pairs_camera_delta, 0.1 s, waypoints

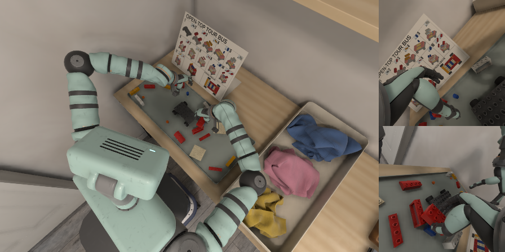R 64 -29 895, 4 40 92, -85 -47 24, 26, tips 13 20 104, 19 58 105, 6 58 105. L -26 -193 907, 5 39 92, -72 65 -24, 73, tips 13 4 104, 20 -83 105, 5 -82 105. Base. Camera 897, -4 -39 -92

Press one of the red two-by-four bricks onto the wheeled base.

R: position x=-41 y=-25 z=+20 rotation rx=+1.0 ry=+4.1 rz=+9.3 grip=-14 thumb thumb_x=+3 thumb_y=+27 thumb_z=-10 index index_x=-1 index_y=-15 index_z=-4 middle middle_x=-1 middle_y=-14 middle_z=-5 | L: position x=+0 y=+0 z=+0 rotation rx=+0.1 ry=+0.0 rz=+0.0 thumb thumb_x=+0 thumb_y=+1 thumb_z=+0 index index_x=+0 index_y=+1 index_z=+0 middle middle_x=+0 middle_y=+0 middle_z=+0 | base forward=+1 left=+0 turn_left=+0.0
